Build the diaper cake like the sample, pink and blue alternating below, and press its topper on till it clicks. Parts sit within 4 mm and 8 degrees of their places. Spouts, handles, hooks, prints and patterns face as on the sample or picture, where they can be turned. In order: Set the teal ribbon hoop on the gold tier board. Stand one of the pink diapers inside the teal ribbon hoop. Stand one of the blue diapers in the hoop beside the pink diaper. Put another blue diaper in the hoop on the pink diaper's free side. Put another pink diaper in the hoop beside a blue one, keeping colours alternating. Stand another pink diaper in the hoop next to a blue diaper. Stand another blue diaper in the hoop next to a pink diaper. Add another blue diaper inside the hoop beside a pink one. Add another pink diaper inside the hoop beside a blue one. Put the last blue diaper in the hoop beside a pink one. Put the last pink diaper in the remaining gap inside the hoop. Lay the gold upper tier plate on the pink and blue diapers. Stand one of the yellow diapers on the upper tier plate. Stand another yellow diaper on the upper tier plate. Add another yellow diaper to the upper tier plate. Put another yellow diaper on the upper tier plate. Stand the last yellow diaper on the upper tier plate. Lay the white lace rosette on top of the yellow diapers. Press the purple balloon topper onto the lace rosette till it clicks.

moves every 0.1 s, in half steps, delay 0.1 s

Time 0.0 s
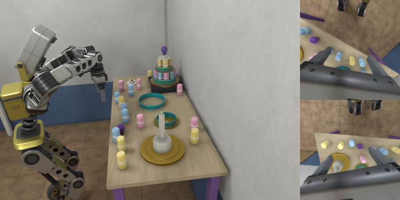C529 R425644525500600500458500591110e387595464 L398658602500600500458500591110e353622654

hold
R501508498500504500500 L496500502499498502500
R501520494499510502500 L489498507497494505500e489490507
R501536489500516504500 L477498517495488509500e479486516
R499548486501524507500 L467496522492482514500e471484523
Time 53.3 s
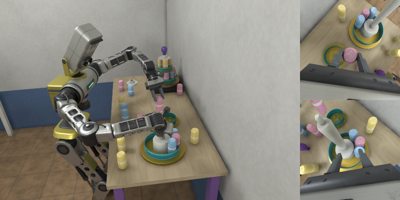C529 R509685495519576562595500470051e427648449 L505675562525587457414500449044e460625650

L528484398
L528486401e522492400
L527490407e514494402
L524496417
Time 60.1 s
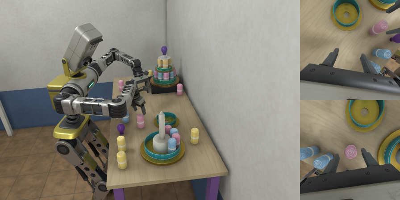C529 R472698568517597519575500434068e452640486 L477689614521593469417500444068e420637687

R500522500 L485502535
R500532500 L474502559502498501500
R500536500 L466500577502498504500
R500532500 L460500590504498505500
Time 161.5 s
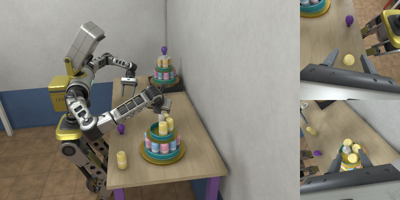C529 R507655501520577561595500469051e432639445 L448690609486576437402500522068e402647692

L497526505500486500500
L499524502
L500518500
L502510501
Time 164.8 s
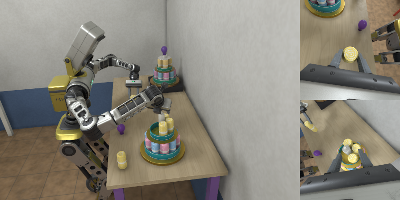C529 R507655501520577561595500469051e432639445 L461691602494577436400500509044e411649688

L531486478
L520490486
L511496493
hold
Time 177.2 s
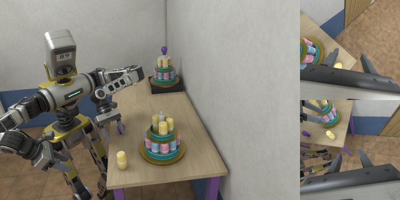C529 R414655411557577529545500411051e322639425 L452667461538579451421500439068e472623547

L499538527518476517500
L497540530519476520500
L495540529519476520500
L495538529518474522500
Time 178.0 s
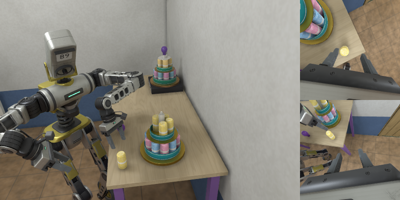C529 R414655411557577529545500411051e322639425 L451683473522597486448500415068e472631544

L493538524511474525500
L494538519510478524500
L496536511508482518500
L496532507505488512500
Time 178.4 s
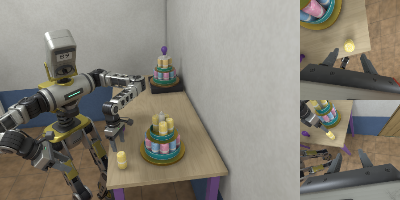C529 R414655411557577529545500411051e322639425 L449692478506600498465500406068e474638546

L498526503502494505500
L499520502
L500512500
hold
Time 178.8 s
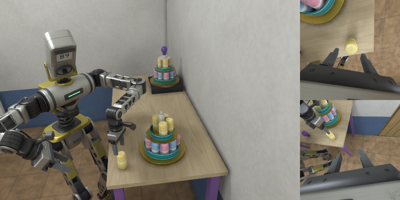C529 R414655411557577529545500411051e322639425 L449698479500600500470500404068e475642546

hold
L501510498
L501522498
L501532498
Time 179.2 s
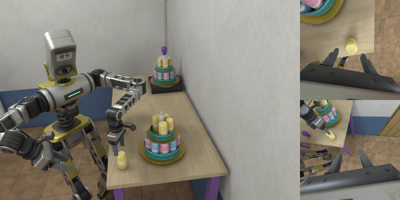C529 R414655411557577529545500411051e322639425 L449699479500600500470500405068e474642546

L499536497
L498532499
L500524500
L502520501
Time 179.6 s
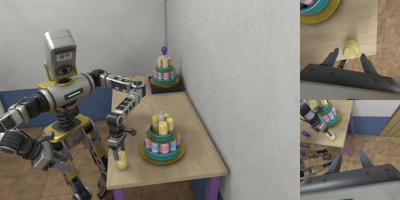C529 R414655411557577529545500411051e322639425 L449706478500600500470500405068e474646546

L500514500
L500508500
hold
hold
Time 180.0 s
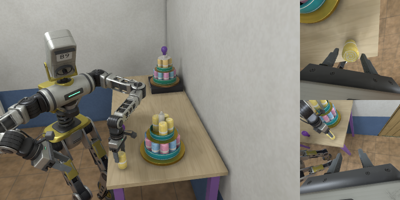C529 R414655411557577529545500411051e322639425 L449710478500600500470500405068e474647546

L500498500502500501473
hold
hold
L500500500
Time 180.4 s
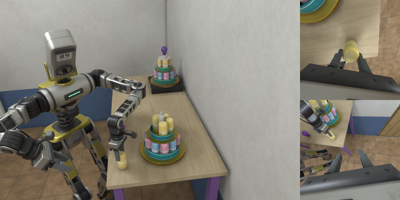C529 R414655411557577529545500411051e322639425 L449710478500600501470501405044e474647545

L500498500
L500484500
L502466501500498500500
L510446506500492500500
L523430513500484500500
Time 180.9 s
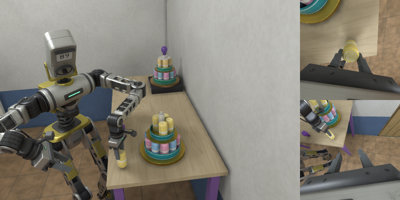C529 R414655411557577529545500411051e322639425 L449706478500600500471500404044e474646546

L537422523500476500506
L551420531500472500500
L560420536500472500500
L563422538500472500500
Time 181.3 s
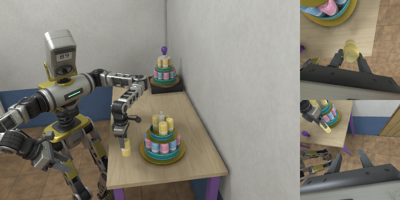C529 R414655411557577529545500411051e322639425 L457689483500600500487500401044e477638552

L563426538500470500500
L563426538502470501500
L563424538502472501500
L562426540500472500500e502458538
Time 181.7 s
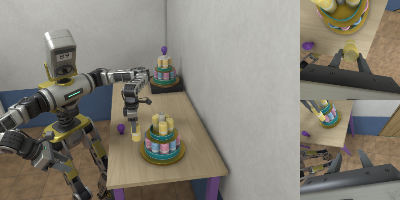C529 R414655411557577529545500411051e322639425 L471672492499600500510500400044e480630562

L562426540501472498500e495444536
L563428538501472498500e493450533
L558436535500474500500e492456523
L551452531500478500500e491464520
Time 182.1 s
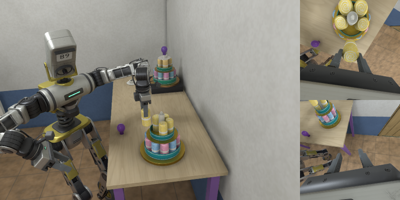C529 R414655411557577529545500411051e322639425 L485656500500600500531500405044e480620570

L538474522500486500500
L524496514500492500500
L512514507501496498500
L502520501
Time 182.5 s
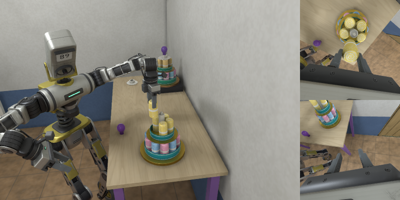C529 R414655411557577529545500411051e322639425 L494649506499600500542500409044e479615573

L498512499
hold
hold
L501510498
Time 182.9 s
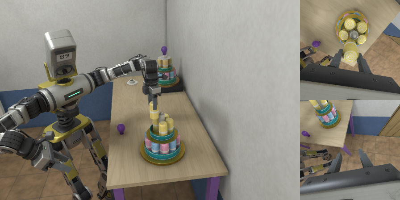C529 R414655411557577529545500411051e322639425 L494652506500600500542500409044e479616574

L502520497
L502526497
L501530498
L500540500
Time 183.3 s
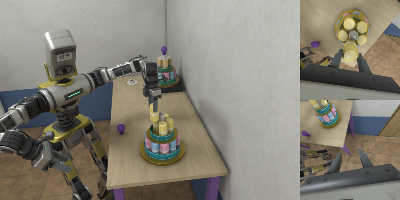C529 R414655411557577529545500411051e322639425 L494656505500600500542500409044e480618574

L499550502
L500554500
L500554500
L500554500
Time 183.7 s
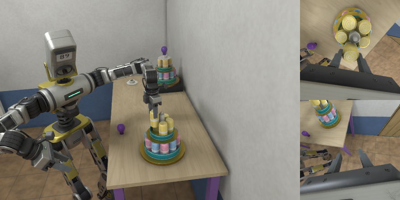C529 R414655411557577529545500411051e322639425 L494666505500600500542500409044e482623575

L500550500
L500538500
L500526500
L500518500
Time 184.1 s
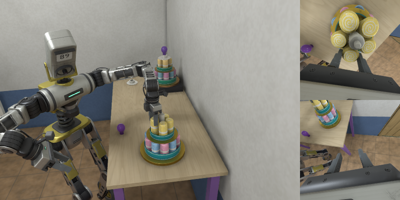C529 R414655411557577529545500411051e322639425 L494677505500600500542500409044e483627576

L500514500
L500508500
hold
hold
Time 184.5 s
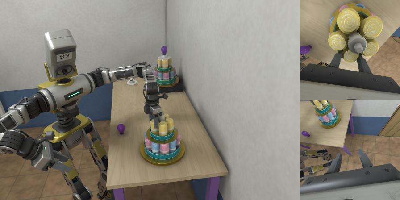C529 R414655411557577529545500411051e322639425 L494680505500600500542500409044e483629576

L500500500500500500510
L500500500500500500507
hold
hold
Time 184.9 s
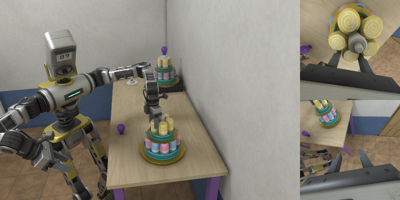C529 R414655411557577529545500411051e322639425 L494680505500600500542500409051e483629576

L500490500
L500476500
L500460500
L501446503
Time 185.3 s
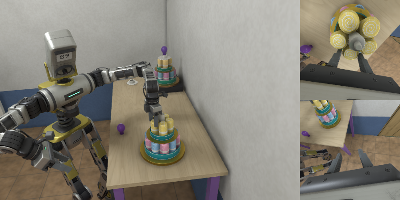C529 R414655411557577529545500411051e322639425 L494676505500600500542500409051e483628576

L499440513
L499440534
L500454560
L501474583
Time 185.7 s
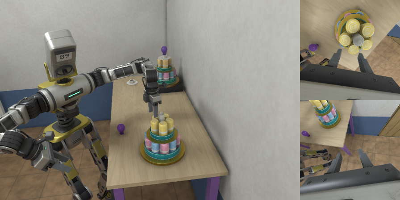C529 R414655411557577529545500411051e322639425 L494664511500600500542500409051e482623579

L500494597
L500508601e490510595
L499516598
L499518596
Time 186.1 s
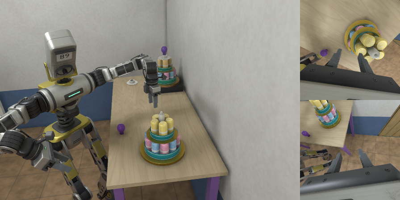C529 R414655411557577529545500411051e322639425 L494663532500600500542500409051e481624598

L500518585
L501514567
L499508546
L499506530
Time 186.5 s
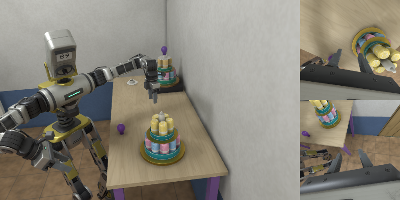C529 R414655411557577529545500411051e322639425 L494666549500600500542500409051e476629615

L500504516
hold
hold
hold
B500500505
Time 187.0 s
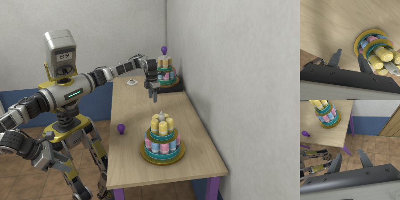C529 R414655411557577529545500411051e322639425 L494667552500600500542500409051e475630619

B500500518
R502500501 L501500503 B501500535
R503500502 B502500550
R503500502 L501500503 B503500559
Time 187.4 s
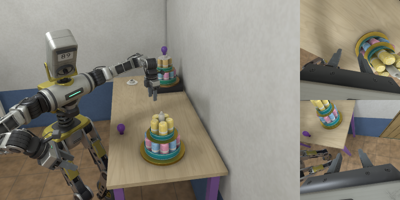C529 R421655414556577532550500413051e329639422 L494667559500600500547500412051e471630624

L499500502500498500500 B503500561
B503500556
B502500545
L501500498 B501500530
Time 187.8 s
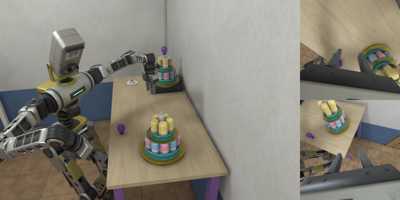C529 R446655426549577542565500424051e353639417 L491667581500600500563500422051e456630642

B500500513
R497500498 L500498496500502500500
hold
L500500500
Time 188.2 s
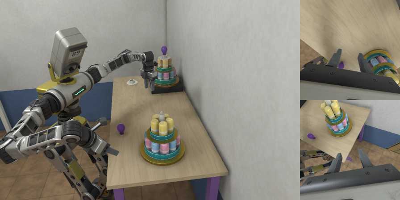C529 R452655430546577544569500428051e360639416 L489667588500600500567500426051e451630646

hold
hold
hold
R498506515500500500527 L496504516501498498521
